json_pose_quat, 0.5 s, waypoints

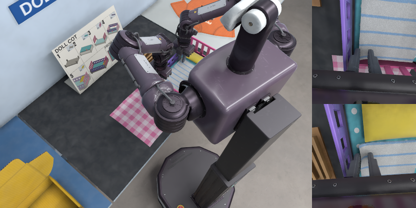R 517 -202 75, 0 0 -100, -96 -29 0, 16. L 461 -13 81, 0 0 -100, -96 -29 0, 16. Base. Camera -198 466 1203, 42 -29 -86, -56 -83 0
{"right": {"position": [0.517, -0.202, 0.075], "rotation": [0.001, -0.804, 0.594, 0.002], "gripper": 0.016}, "left": {"position": [0.461, -0.013, 0.081], "rotation": [0.001, 0.802, -0.598, 0.001], "gripper": 0.016}, "base": [0.000, 0.000, 0.000]}

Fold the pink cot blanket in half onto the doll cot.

{"right": {"position": [0.517, -0.202, 0.077], "rotation": [0.000, -0.807, 0.591, 0.003]}, "left": {"position": [0.457, -0.002, 0.168], "rotation": [0.002, 0.805, -0.594, -0.001], "gripper": 0.019}}
